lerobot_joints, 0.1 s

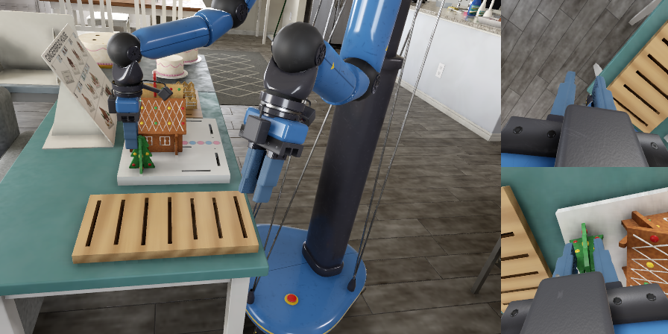R joints -26 33 50 0 -83 36, 566 20 105, 0 0 -100, -17 -99 0, 26. L joints 35 -1 117 0 -96 -18, 413 448 217, 28 19 -94, 31 -94 -10, 26. Torso joints 782. Base. Camera 625 903 549, -35 -79 -50, -93 35 9
{"right_j1.pos": -25.8, "right_j2.pos": 33.2, "right_j3.pos": 50.1, "right_j4.pos": 0.1, "right_j5.pos": -83.5, "right_j6.pos": 35.7, "right_grip.pos": 28, "left_j1.pos": 35.0, "left_j2.pos": -1.3, "left_j3.pos": 117.2, "left_j4.pos": 0.1, "left_j5.pos": -96.1, "left_j6.pos": -17.5, "left_grip.pos": 28, "t1.pos": 781.9, "forward.pos": 0.0, "left.pos": 0.0, "turn_left.pos": 0.0}

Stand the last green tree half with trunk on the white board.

{"right_j1.pos": -25.3, "right_j2.pos": 31.4, "right_j3.pos": 55.8, "right_j4.pos": -0.2, "right_j5.pos": -86.7, "right_j6.pos": 34.8, "right_grip.pos": 28, "left_j1.pos": 35.0, "left_j2.pos": -1.4, "left_j3.pos": 117.3, "left_j4.pos": 0.1, "left_j5.pos": -96.1, "left_j6.pos": -17.5, "left_grip.pos": 28, "t1.pos": 781.9, "forward.pos": 0.0, "left.pos": 0.0, "turn_left.pos": 0.0}
